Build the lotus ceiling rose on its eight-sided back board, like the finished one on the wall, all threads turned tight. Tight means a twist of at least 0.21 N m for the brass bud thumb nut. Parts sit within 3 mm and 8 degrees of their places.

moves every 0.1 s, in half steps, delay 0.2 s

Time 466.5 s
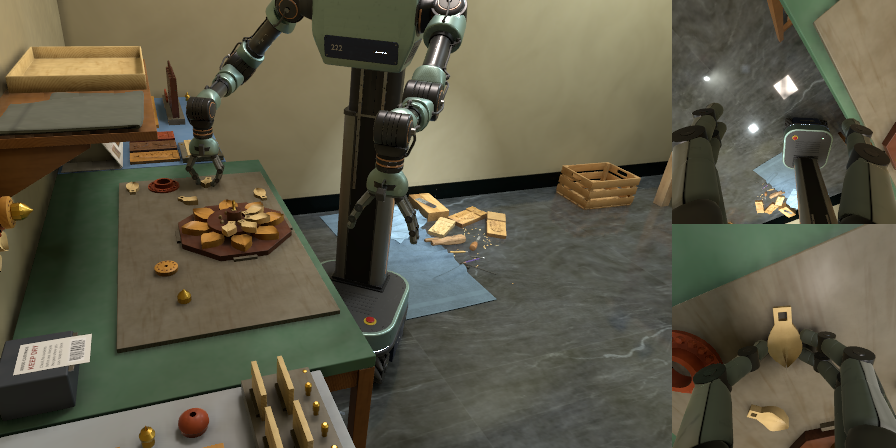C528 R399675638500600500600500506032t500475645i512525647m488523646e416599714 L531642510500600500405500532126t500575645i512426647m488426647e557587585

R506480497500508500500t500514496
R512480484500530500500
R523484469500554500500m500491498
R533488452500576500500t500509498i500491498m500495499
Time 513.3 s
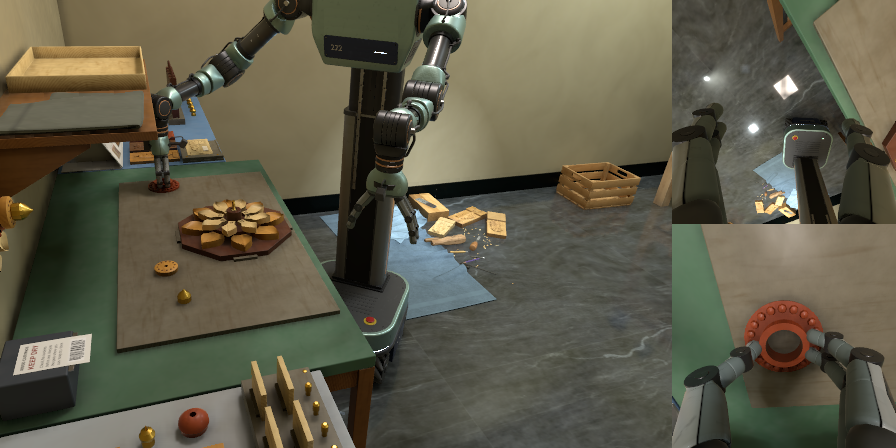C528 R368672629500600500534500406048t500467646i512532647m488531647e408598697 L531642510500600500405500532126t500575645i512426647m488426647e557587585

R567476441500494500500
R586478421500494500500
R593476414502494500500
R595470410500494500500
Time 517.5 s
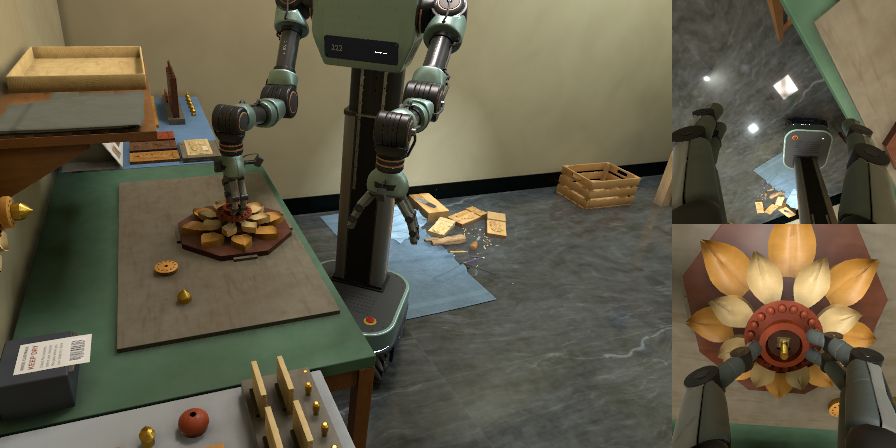C528 R436659564500600500550500413048t500467646i512532647m488531647e458608640 L531642510500600500405500532126t500575645i512426647m488426647e557587585

R502506502
hold
hold
Rt500512497i500491498
Rt500506499i500496499m500495499
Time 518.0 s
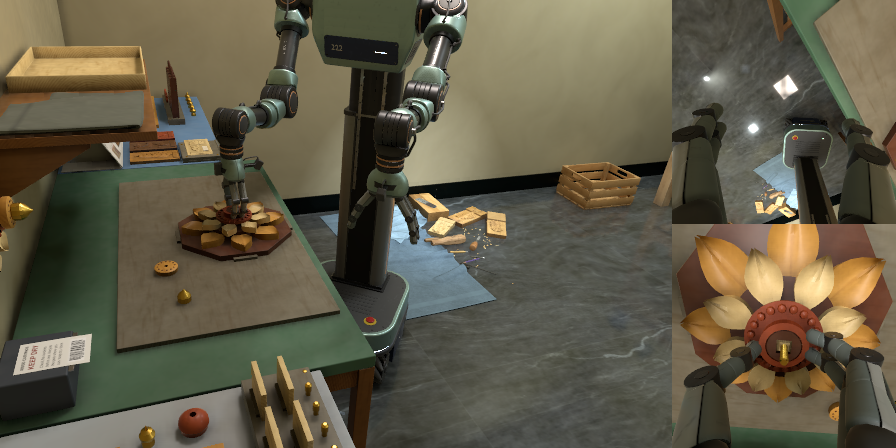C528 R436661564500600500551500414048t500467646i512532646m488531647e458608640 L531642510500600500405500532126t500575645i512426647m488426647e557587585

Rt500499500i500501500m500501500
Rt500499500i500502500m500502500
R499498504t500498500i500503500m500503500
R499492504t500497500i500504500m500504500
R500482502t500496500i500504500m500504500
R500464502t500498500m500504500
R497452508
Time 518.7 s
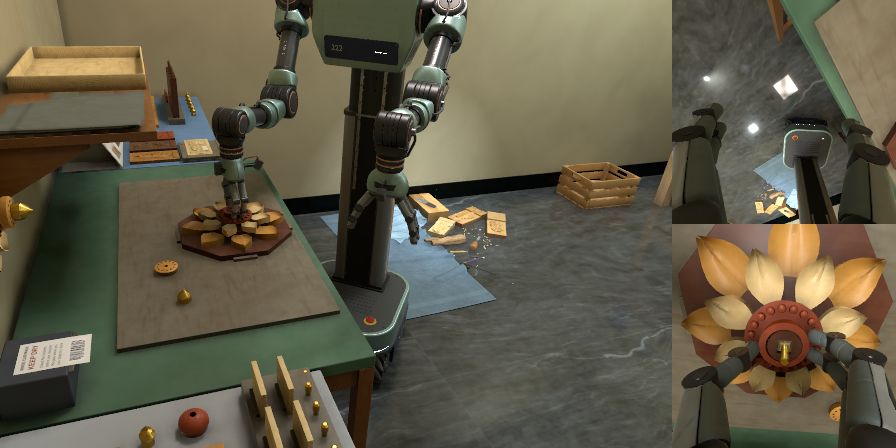C528 R436661564500600500551500414053t500464646i512535646m488533646e458608641 L531642510500600500405500532126t500575645i512426647m488426647e557587585

R481450522500496500500
R464458539500490498500
R446476557502484498500
R434492569502482500500
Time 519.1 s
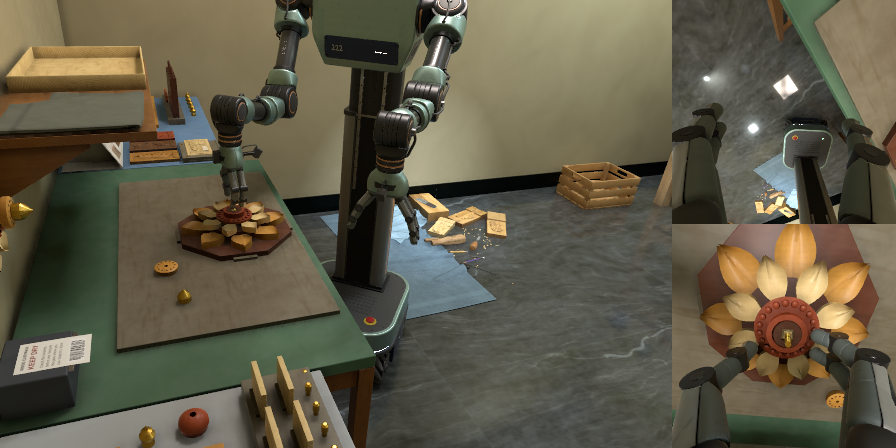C528 R435652565500600500552500414059t500461646i512537646m488537646e457608641 L531642510500600500405500532126t500575645i512426647m488426647e557587585

R431504573500482500500
R436510566500482500500
R450514552500486500500
R471514532500492500500
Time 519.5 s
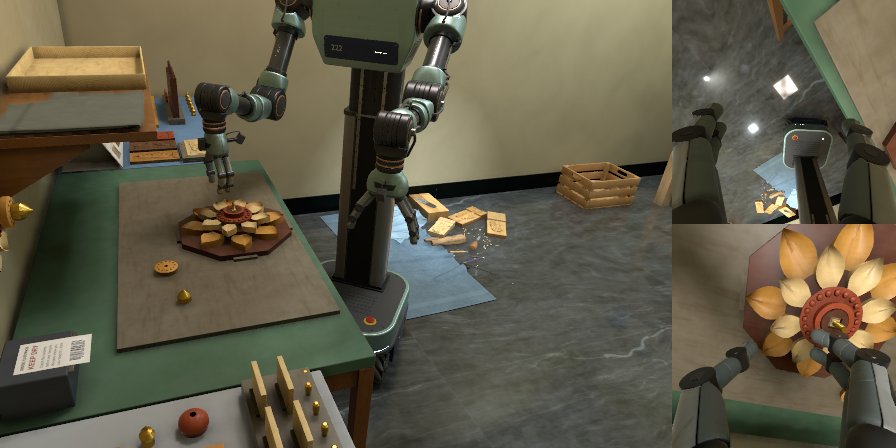C528 R422650579500600500562500421059t500461646i512537646m488537646e447612651 L531642510500600500405500532126t500575645i512426647m488426647e557587585

R488510514
R497506504
R502504502
hold
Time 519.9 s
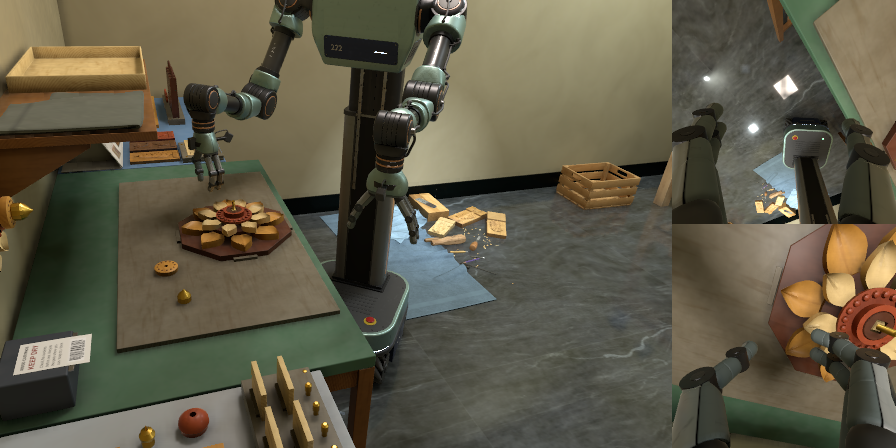C528 R414653586500600500567500426059t500461646i512537646m488537646e440613659 L531642510500600500405500532126t500575645i512426647m488426647e557587585

R502498502
hold
hold
B506501503
B516502508
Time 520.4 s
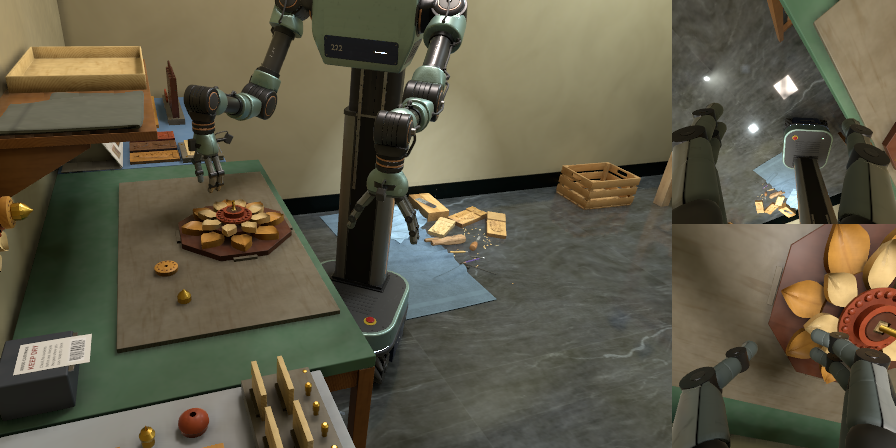C528 R414654586500600500567500426059t500461646i512537646m488537646e440613659 L531642510500600500405500532126t500575645i512426647m488426647e557587585

B527503513
B537503518
B545505522
B552506526
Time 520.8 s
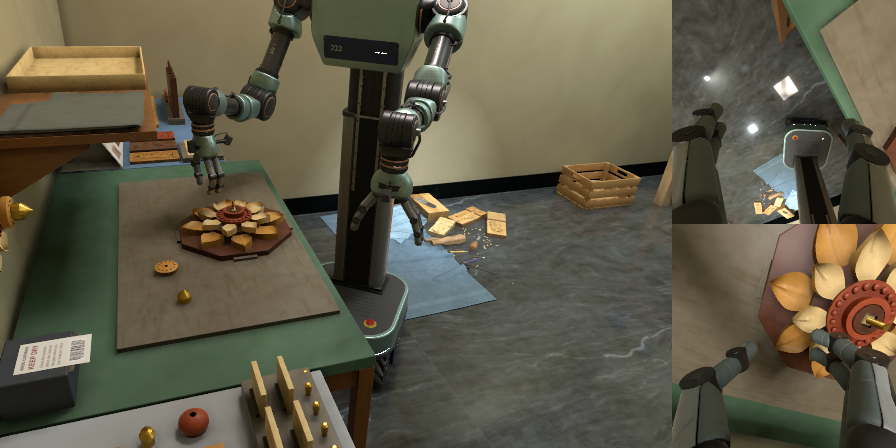C528 R415653579500600500569500427059t500461646i512537646m488537646e439613651 L534641505500600500404500530126t500575645i512426647m488426647e557587580

B555507528
B557507529
B557507528
B553506527
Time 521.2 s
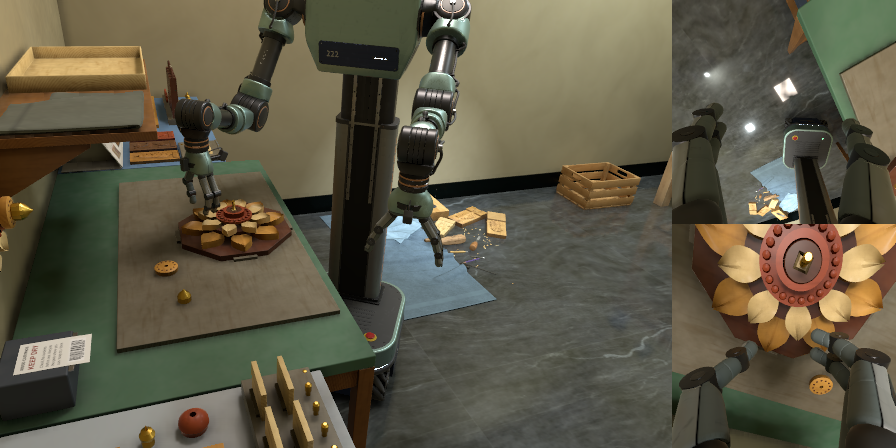C528 R419654548500600500574500433059t500461646i512537646m488537646e438613624 L543642483500600500403500522126t500575645i512426647m488426647e561587561

B548505524
B541504521
B532503516
B520502511
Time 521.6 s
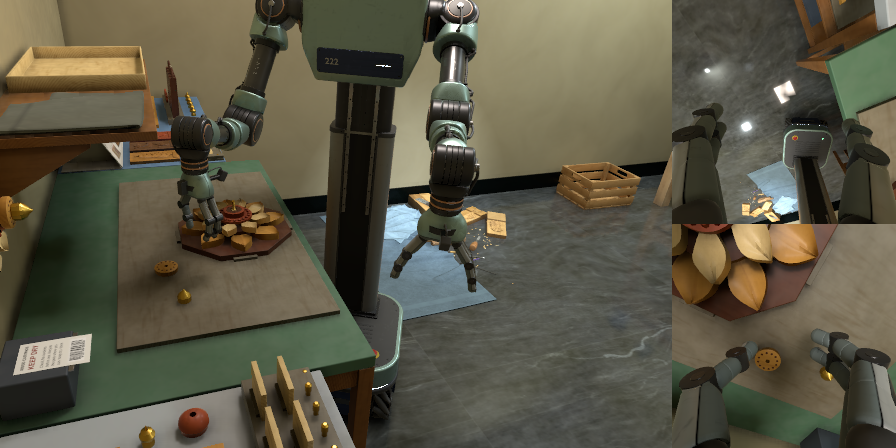C528 R426654517500600501579500439059t500461646i512537646m488537646e438613594 L555643462500600500401500514126t500575645i512426647m488426647e566587542

B510501505
hold
hold
hold
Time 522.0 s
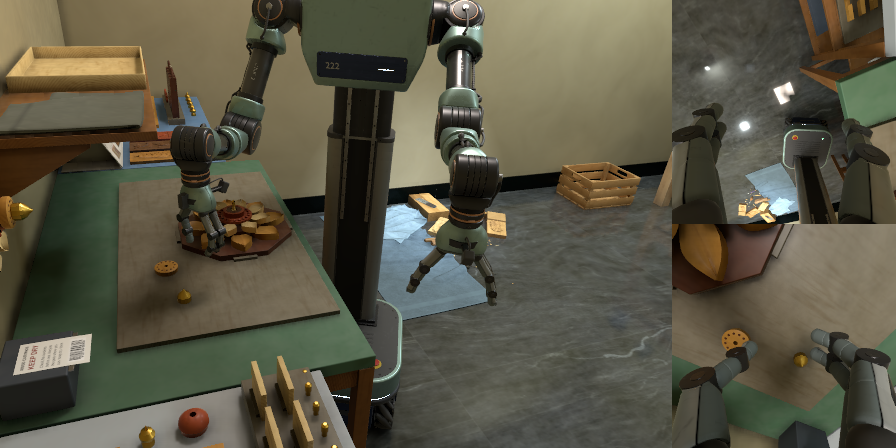C528 R430654503500600501581500442059t500461646i512537646m488537646e439614581 L561643453500600501401500511126t500575645i512426647m488426647e569588533

hold
hold
hold
hold
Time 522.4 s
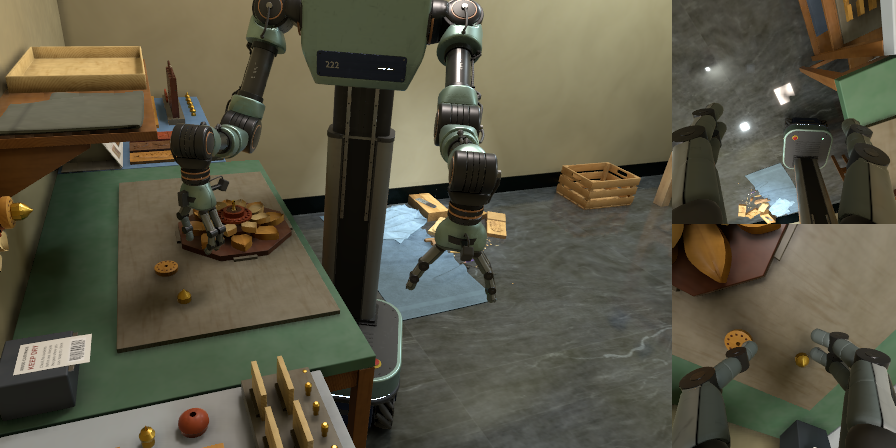C528 R429653504500600500581500442059t500461646i512537646m488537646e439613581 L560642454500600500401500511126t500575645i512426647m488426647e569587533

hold
hold
R494510503t500498500i500502500m500502500
R483524506500502500500
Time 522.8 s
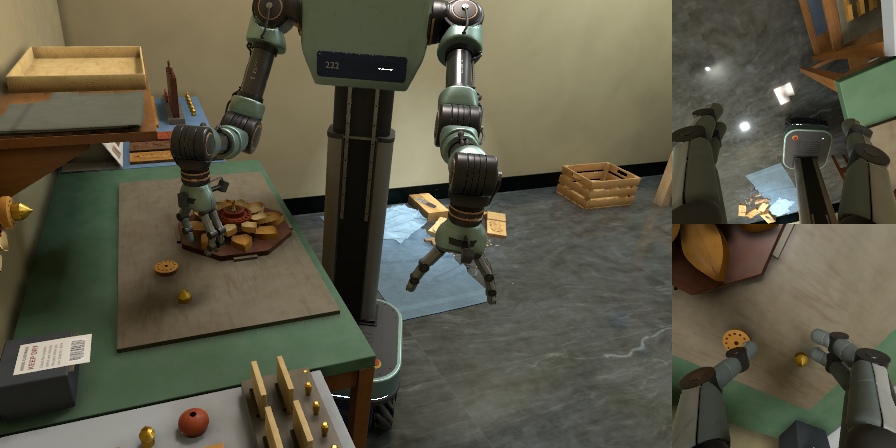C528 R429654504500600500581500442059t500461646i512537646m488537646e439613581 L560642454500600500401500511126t500575645i512426647m488426647e569587533

R458536514500504500500
R432544521500506500500
R418546525498508500500
R420542525498508502500
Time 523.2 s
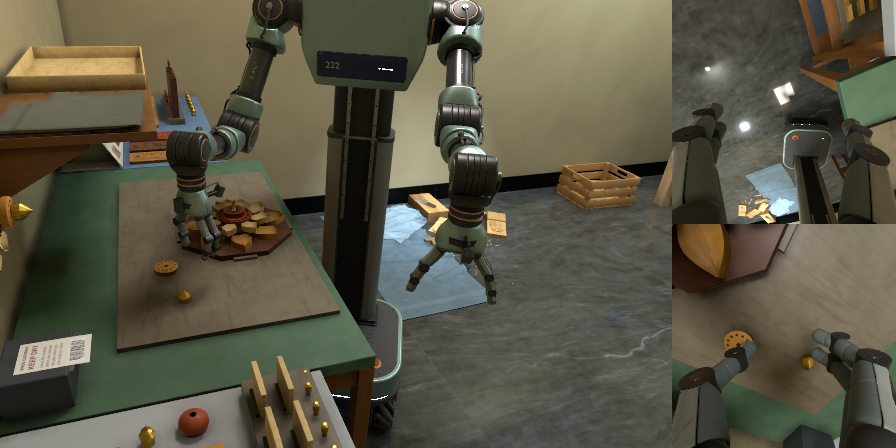C528 R425658505500600501580500441062t500460646i512539646m488539646e436613583 L560642454500600500401500511126t500575645i512426647m488426647e569587533

R436534521500506502500
R462524513500504500500
R483516508
R497508504
